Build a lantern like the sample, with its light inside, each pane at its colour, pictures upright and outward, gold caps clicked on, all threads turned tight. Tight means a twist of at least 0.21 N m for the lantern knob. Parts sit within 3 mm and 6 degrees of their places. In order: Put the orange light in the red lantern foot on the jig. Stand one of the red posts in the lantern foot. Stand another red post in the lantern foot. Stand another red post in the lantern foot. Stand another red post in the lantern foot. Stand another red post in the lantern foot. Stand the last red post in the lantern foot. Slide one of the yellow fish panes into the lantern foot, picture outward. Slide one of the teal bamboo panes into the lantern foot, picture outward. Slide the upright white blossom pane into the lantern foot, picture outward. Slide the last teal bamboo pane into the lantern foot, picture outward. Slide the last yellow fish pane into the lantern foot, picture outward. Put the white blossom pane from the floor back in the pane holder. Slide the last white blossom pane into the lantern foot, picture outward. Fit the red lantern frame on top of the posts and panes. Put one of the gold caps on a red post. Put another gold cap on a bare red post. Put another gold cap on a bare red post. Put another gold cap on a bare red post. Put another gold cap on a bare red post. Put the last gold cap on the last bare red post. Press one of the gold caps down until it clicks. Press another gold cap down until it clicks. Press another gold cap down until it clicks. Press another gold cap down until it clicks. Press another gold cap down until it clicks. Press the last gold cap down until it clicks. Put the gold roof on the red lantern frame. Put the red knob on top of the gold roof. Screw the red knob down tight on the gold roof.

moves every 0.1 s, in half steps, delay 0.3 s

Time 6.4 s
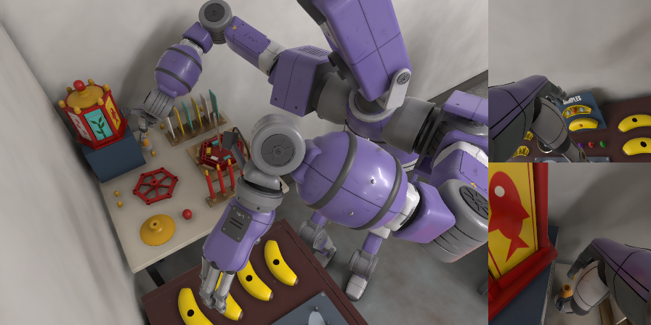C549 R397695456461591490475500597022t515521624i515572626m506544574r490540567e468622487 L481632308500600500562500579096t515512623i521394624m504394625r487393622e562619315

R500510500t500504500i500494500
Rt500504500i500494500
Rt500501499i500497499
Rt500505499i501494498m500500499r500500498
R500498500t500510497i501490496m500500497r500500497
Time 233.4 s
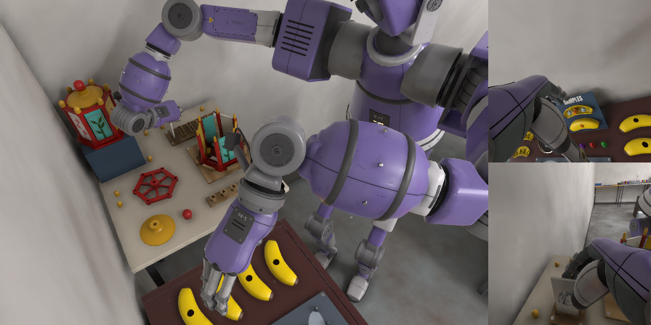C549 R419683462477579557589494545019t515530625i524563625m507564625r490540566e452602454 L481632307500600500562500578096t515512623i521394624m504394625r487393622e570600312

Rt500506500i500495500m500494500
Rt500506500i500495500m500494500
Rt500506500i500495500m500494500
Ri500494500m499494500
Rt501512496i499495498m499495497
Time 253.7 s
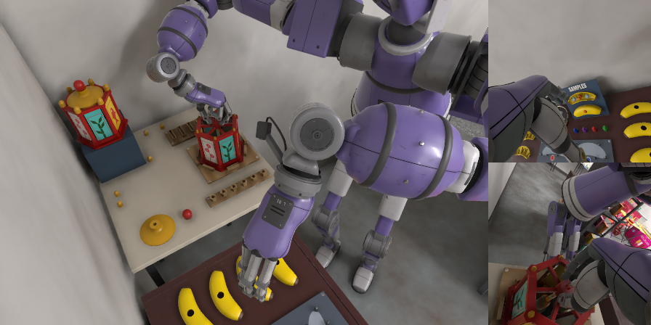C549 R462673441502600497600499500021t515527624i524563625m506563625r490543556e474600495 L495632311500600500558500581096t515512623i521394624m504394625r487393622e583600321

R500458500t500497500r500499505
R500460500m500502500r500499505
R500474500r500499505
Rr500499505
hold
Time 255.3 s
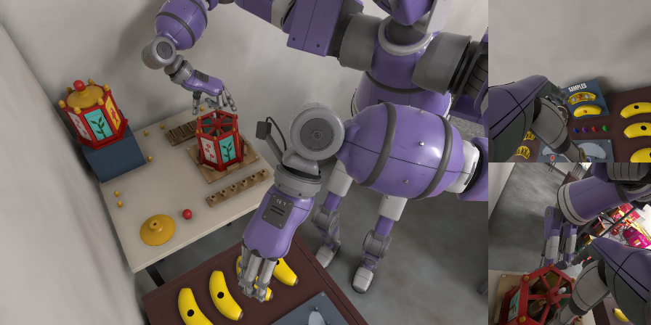C549 R462663441501600497600499499069t515490624i516605624m506543581r490541566e476597496 L495632311500600500558500581096t515512623i521394624m504394625r487393622e583600321

R495504511502498501500t500510501i499495501
R489514532504494500500t500516501i499489501
R479524554509488499500t500515501i500488500
R472530573511484500500t500513500
R470534583512480503500t500513500i500492499
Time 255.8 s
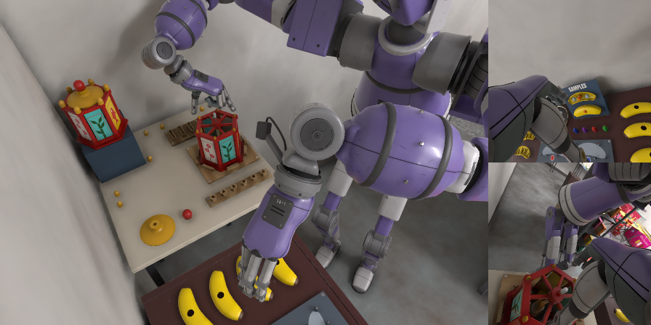C549 R461664443501600498600499501063t515493624i515599626m506544574r490541566e476597496 L495632311500600500558500581096t515512623i521394624m504394625r487393622e583600321

R470534583514480504500t500514500i500489500
R470534583514480504500t500512500i500487500
R470534583514480504500t500510500i500488500
R469536585514480504500t500504500i500492500
R470540583513480505500t501509498i501489498m500500499r500500499
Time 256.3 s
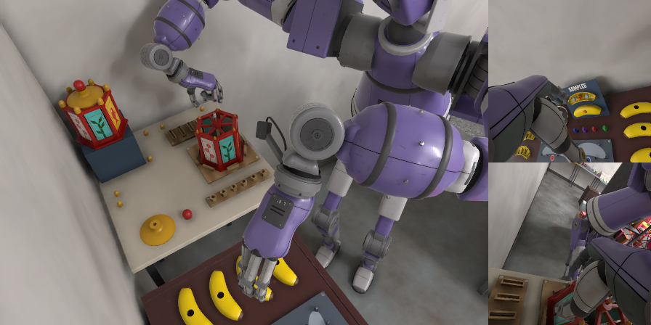C549 R454672463500600508599499516032t515516624i515582625m506544574r490541566e477595497 L495632311500600500558500581096t515512623i521394624m504394625r487393622e583600321

R471544579513480505500t500499500i500499500m500500501r500499500
R472550577513480505500t500501500i500498500m500500501
R475560570512480507500t501516496i502484496m500500499r500500499
R479570561512480507500t500500501i500500501m500501500r500501500
R487570542510482506500t500505499i500496499
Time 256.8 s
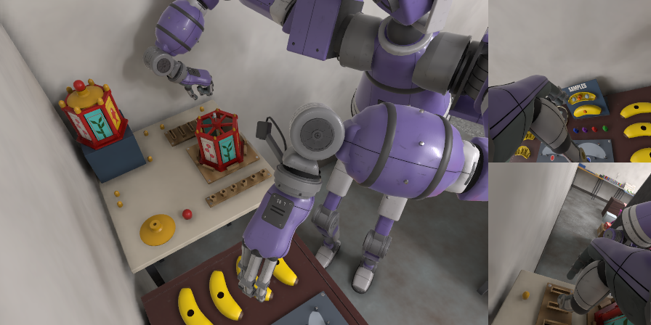C549 R446683486494598519594499534018t515524624i516570625m506543574r490540566e476595496 L495632311500600500558500581096t515512623i521394624m504394625r487393622e583600321

R492564525508486506500t499492502i498507502m500500501r500500501
R496546509507490505500i499503501
R499522502
hold
hold
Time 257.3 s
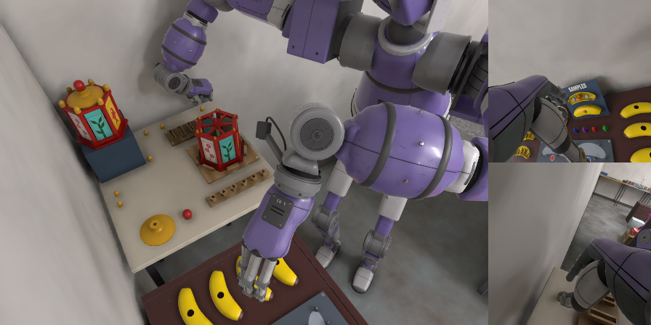C549 R441700499486596526588500548012t515528624i515566625m506544574r490541566e473603494 L495632311500600500558500581096t515512623i521394624m504394625r487393622e583600321

R498512499t500504500i500496500
R498524499t500506500i500494500
R500526500i500494500
R501520498499500502500t500505500i500494500
R500510500t500504500i500494500
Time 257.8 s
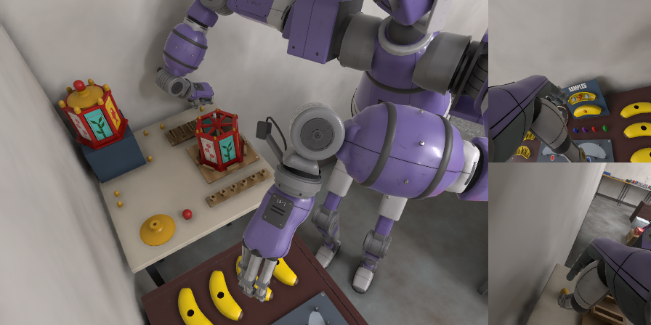C549 R441703499485595527587500549013t515527624i515567626m506544574r490540566e472605493 L495632311500600500558500581096t515512623i521394624m504394625r487393622e583600321

R500504500t500504500i501494500
Rt500501500i500497499
Rt501505499i501494498m500500499r500500499
R500498500t501508497i501492497m500500497r500500497
R500488500i501493498
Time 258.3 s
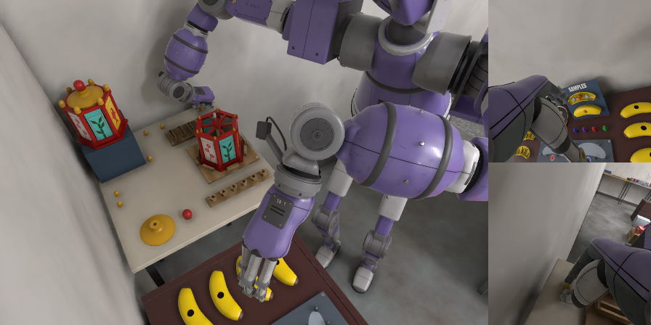C549 R441707499484595527587501549004t515532625i516559626m506543574r490540566e471608493 L495632311500600500558500581096t515512623i521394624m504394625r487393622e583600321

R501474498500502500500t500509498i501492498m500500497r500500497
R502450496500508500500m500500497r500500497
R502430494501514498500t501508498m500500497
R505414487501520498500m500500497r500500497
R511410474499522497500
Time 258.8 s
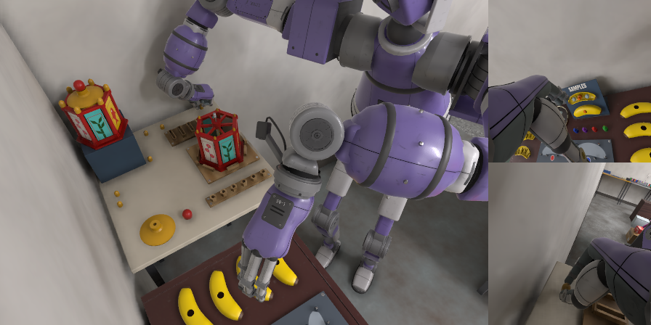C549 R441703498484595527588501548003t515533624i516558626m506544571r490540563e472606493 L494632311500600500558500581096t515512623i521394624m504394625r487393622e583600321

R519418460499522497500m500500497r500501498
R524426447501522498500
R532442433501522498500
R536458424499524497500m500501498r500501499
R538474418499524497500
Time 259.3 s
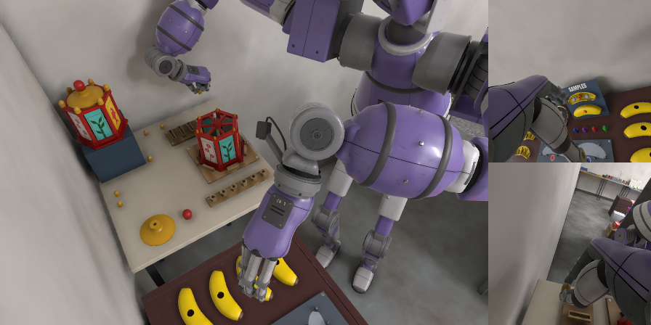C549 R445680491491595529595500531003t515533624i516558626m506544567r490541559e476594495 L495632311500600500558500581096t515512623i521394624m504394625r487393622e583600321

R541484413499522497500
R543488414499522497500
R542488416499522497500
R535490428499518497500
R527492446499514497500
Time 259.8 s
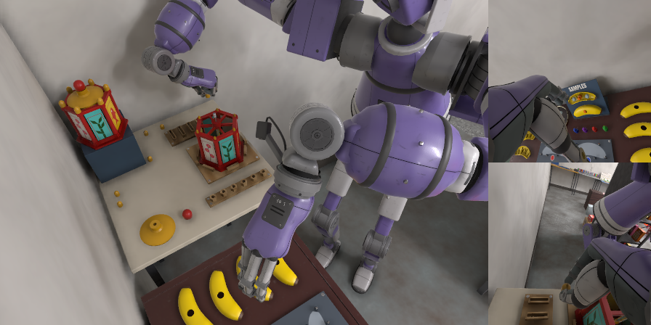C549 R455671470498595530599499511004t515533624i516558626m506545565r490542558e476594495 L495632311500600500558500581096t515512623i521394624m504394625r487393622e583600321

R514496471
R504500491500504500500
hold
hold
hold
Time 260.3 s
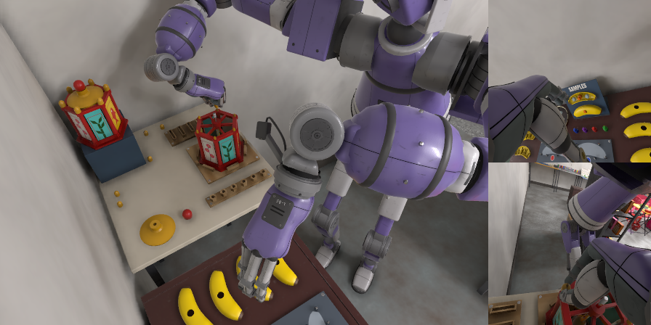C549 R462669456503595530600497499004t515533624i516558626m506545565r490542558e473599494 L494632311500600500558500581096t515512623i521394624m504394625r487393622e583600321

hold
hold
R500502500
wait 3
R500504500496500505500
R502510501492500510500
R504514502
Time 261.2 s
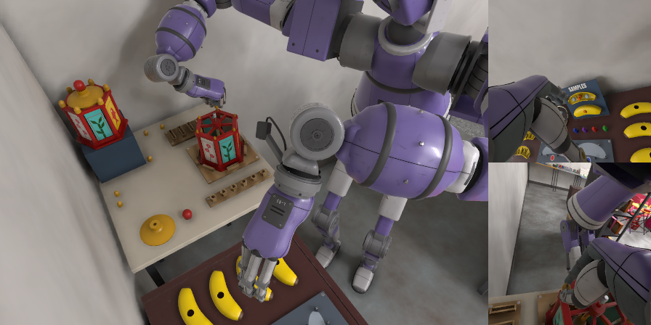C549 R462669456503595530600497498004t515533624i516558626m506545565r490542558e473599493 L495632311500600500558500581096t515512623i521394624m504394625r487393622e583600321

R502516501
hold
R498504499
hold
hold
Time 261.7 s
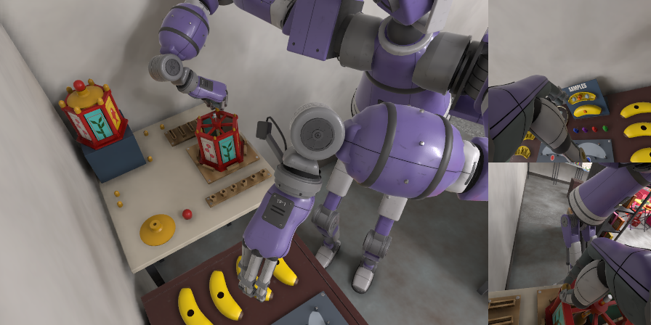C549 R462672456499596527600501498004t515533624i516558626m506545565r490542558e474597494 L495632311500600500558500581096t515512623i521394624m504394625r487393622e583600321

R500502500500498500500t501506498i501494498
Rt500502500i500498500
R500500500500498500500t500499500i500501500
Rt500499500i500501500
R500498500t500498500i500502500
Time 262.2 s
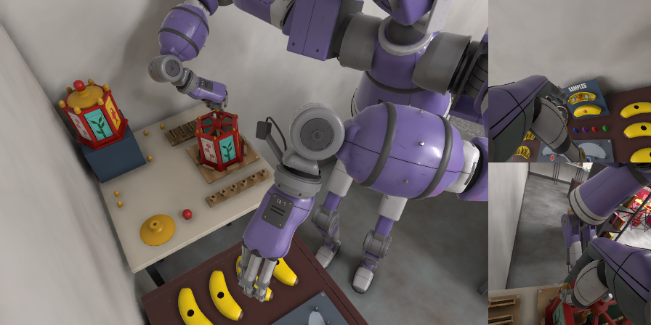C549 R462672456499596527600501499004t515532624i516558626m506545565r490542558e474597494 L495632311500600500558500581096t515512623i521394624m504394625r487393622e583600321

R500492500500502500500t500498500i500503500
R500484500t500495500i499507500m500500502r500500501
R498474499t500493500i499509499m500498504r500499504
R492448492t500496500m500499503r500499505
R483422484500504500500m500498505r500499505
